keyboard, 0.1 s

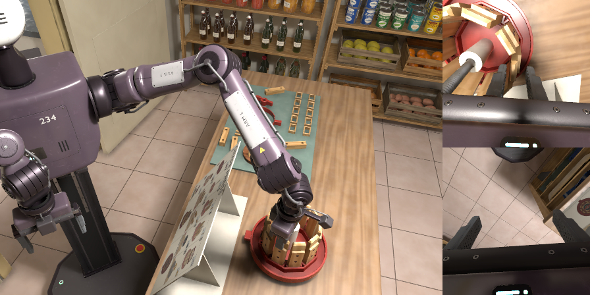R -380 759 468, 0 100 0, 88 0 47, 110. L 181 842 519, 0 100 0, -55 0 -84, 29. Base. Camera 1856, 1 70 72, 100 -2 0

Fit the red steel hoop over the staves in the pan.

L> d1 r15 w2
